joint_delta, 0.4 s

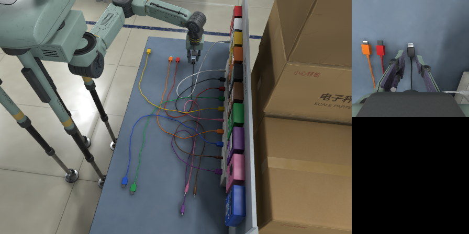R joints -84 98 88 104 -89 -94 -114, 646 299 47, -1 17 -99, 100 6 0, 28. Torso joints 616. Base. Camera 693 -717 975, -8 56 -82, 99 14 0

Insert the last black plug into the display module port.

R503489512499513506484500 B500500500
